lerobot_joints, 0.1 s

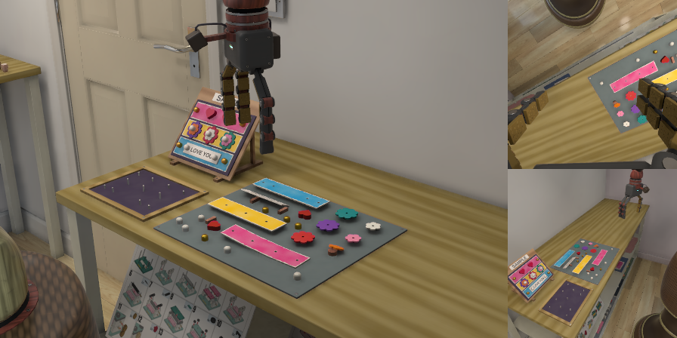R joints -16 -2 21 107 0 54 16, 474 127 299, 0 0 -100, 0 100 0, 132. Torso joints 253. Base. Camera 130 -931 716, 29 87 -39, 95 -32 -3
{"j1.pos": -16.1, "j2.pos": -2.1, "j3.pos": 21.1, "j4.pos": 106.5, "j5.pos": 0.0, "j6.pos": 54.4, "j7.pos": 16.1, "grip.pos": 100, "t1.pos": 253.4, "forward.pos": 0.0, "left.pos": 0.0, "turn_left.pos": 0.0}

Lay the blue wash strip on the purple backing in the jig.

{"j1.pos": -16.1, "j2.pos": -1.9, "j3.pos": 21.1, "j4.pos": 106.4, "j5.pos": 0.0, "j6.pos": 54.4, "j7.pos": 16.1, "grip.pos": 100, "t1.pos": 253.4, "forward.pos": 25.5, "left.pos": 19.9, "turn_left.pos": 0.1}
